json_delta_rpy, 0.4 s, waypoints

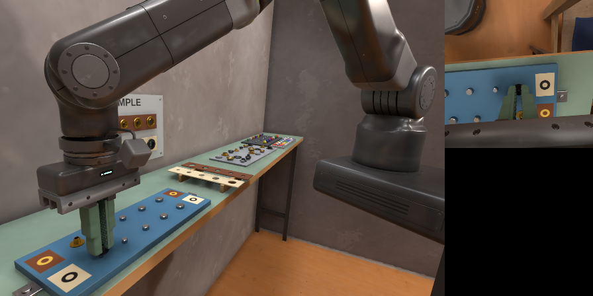R 116 646 37, 0 0 -100, -52 85 0, 8. Base. Camera -217 654 244, 83 -51 -22, -51 -86 5

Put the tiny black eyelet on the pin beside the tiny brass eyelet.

{"arm": {"position": {"x": 0.0, "y": 0.9, "z": -10.1}, "rotation": {"roll": 0.1, "pitch": 0.1, "yaw": 0.0}, "grip": 0.00}, "base": {"forward": 0.1, "left": -0.2, "turn_left": 0.0}}
